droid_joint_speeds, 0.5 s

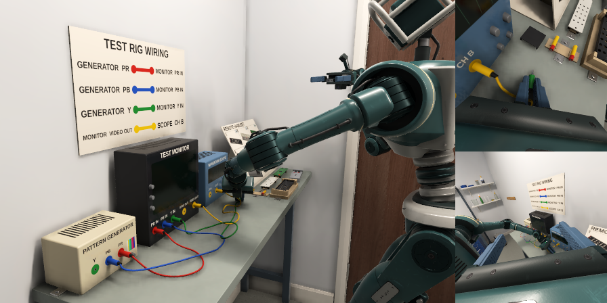R joints 36 29 16 125 -74 84 -14, 380 -169 466, 28 96 -7, 96 -28 0, 110. L joints 60 40 -86 78 92 -31 -32, 565 129 18, 36 -57 -74, -85 -53 0, 11. Torso joints 409. Base. Camera -154 1065 427, 63 -75 -19, -77 -64 1

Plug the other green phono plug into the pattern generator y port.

[-0.01, 0.00, 0.00, 0.00, 0.00, 0.00, -0.01, 0.00, 0.08, 0.10, -0.14, 0.35, -0.37, 0.06, 0.52, 1.00, 0.004, 0.000, 0.000, 0.000]
